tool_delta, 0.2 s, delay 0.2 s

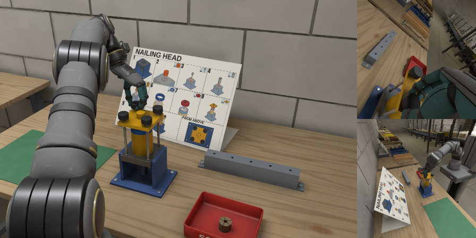R -115 385 805, 0 100 0, 77 0 -64, 21, tips 13 22 105, 20 56 106, 4 55 105. Base. Camera 605, 0 47 88, 100 0 0

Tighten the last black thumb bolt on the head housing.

R501500499500500396506t500497500i500504500m500504500 B500500500
